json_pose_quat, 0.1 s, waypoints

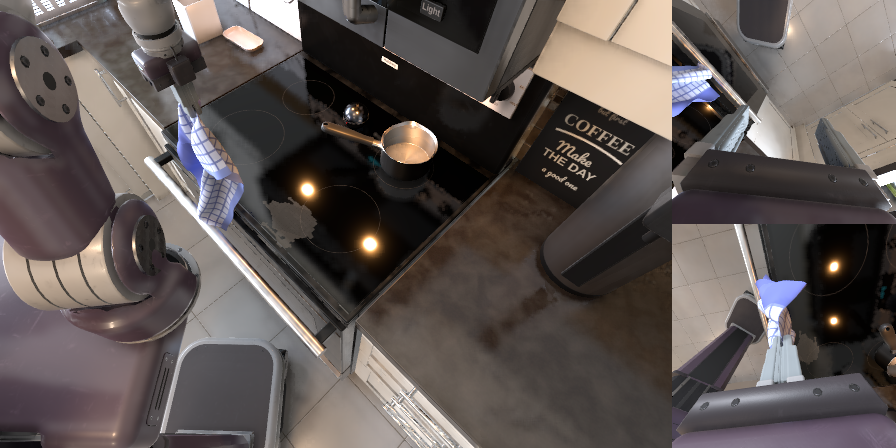R 438 -139 1170, 0 1 -100, 71 -71 -1, 2. L 358 227 1200, 0 0 -100, 0 100 0, 94. Camera -85 -432 1617, 52 3 -86, 2 -100 -2
{"right": {"position": [0.438, -0.139, 1.170], "rotation": [0.006, -0.924, -0.382, 0.000], "gripper": 0.002}, "left": {"position": [0.358, 0.227, 1.200], "rotation": [0.001, 0.000, 1.000, -0.002], "gripper": 0.094}}

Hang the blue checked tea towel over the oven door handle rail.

{"right": {"position": [0.416, -0.136, 1.155], "rotation": [0.005, -0.923, -0.386, 0.000], "gripper": 0.000}, "left": {"position": [0.358, 0.228, 1.200], "rotation": [0.000, 0.000, 1.000, 0.001]}}
